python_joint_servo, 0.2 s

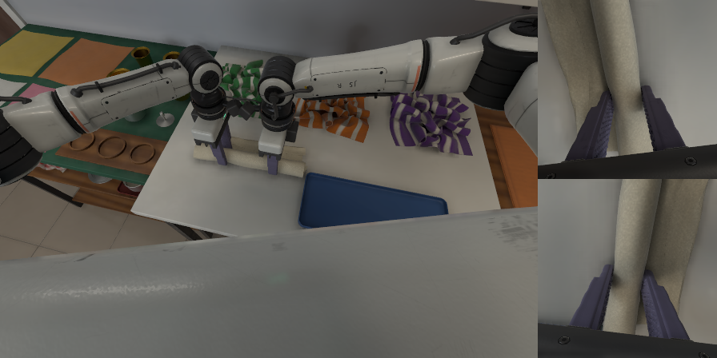R joints 82 19 -104 89 -98 73 1, 454 -56 807, 0 0 -100, 94 -33 0, 36. L joints 70 19 -85 79 72 -85 -49, 498 76 807, 0 1 -100, -94 33 0, 36. Torso joints 377. Base. Head -6 62. Camera 134 -7 1326, 47 -5 -88, -10 -99 0
right.servo_j([1.428, 0.329, -1.812, 1.546, -1.702, 1.280, 0.016])
right.gripper.move(0.036)
left.servo_j([1.223, 0.333, -1.489, 1.378, 1.251, -1.480, -0.860])
left.gripper.move(0.036)
torso.move(0.377)
base.move(0.000, 0.000, 0.000)
head.move(-0.104, 1.083)

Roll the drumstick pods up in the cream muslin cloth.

right.servo_j([1.443, 0.336, -1.803, 1.566, -1.694, 1.294, 0.027])
right.gripper.move(0.033)
left.servo_j([1.235, 0.339, -1.481, 1.397, 1.260, -1.499, -0.853])
left.gripper.move(0.033)
head.move(-0.103, 1.081)
